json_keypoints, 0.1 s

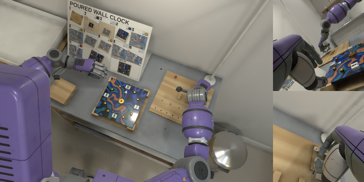R 636 -411 27, 6 -2 -100, 94 -34 6, 2, tips 18 34 106, 19 57 108, 7 43 69, -10 40 61. L 554 55 90, 7 -64 -77, -9 76 -64, 30, tips 15 -24 124, 21 -70 126, 4 -69 126, -12 -70 122. Base. Camera 152 -238 1033, 37 11 -92, 28 -96 0
{"right": {"points": [628.8, -409.0, 147.1, 625.4, -407.5, 26.7, 645.7, -414.8, 27.9], "thumb": [17.8, 33.8, 106.3], "index": [18.5, 57.3, 107.9], "middle": [6.7, 43.5, 69.0], "ring": [-9.6, 40.1, 61.3]}, "left": {"points": [545.3, 132.1, 181.4, 551.7, 74.6, 73.3, 556.2, 36.2, 105.7], "thumb": [15.5, -23.9, 124.0], "index": [21.3, -69.6, 125.5], "middle": [4.2, -69.1, 125.6], "ring": [-12.4, -70.0, 121.7]}, "base": [0.0, 0.0, 0.000]}

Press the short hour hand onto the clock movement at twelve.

{"right": {"points": [622.8, -396.3, 176.6, 620.0, -395.2, 56.2, 639.5, -400.6, 57.4], "thumb": [17.9, 39.3, 103.5], "index": [19.4, 51.9, 105.3], "middle": [6.8, 43.5, 66.1], "ring": [-9.6, 40.1, 58.3]}, "left": {"thumb": [15.4, -23.1, 124.3], "index": [21.2, -69.3, 124.8], "middle": [4.1, -68.4, 125.6], "ring": [-12.4, -69.4, 121.7]}, "base": [-0.1, 0.0, 0.000]}
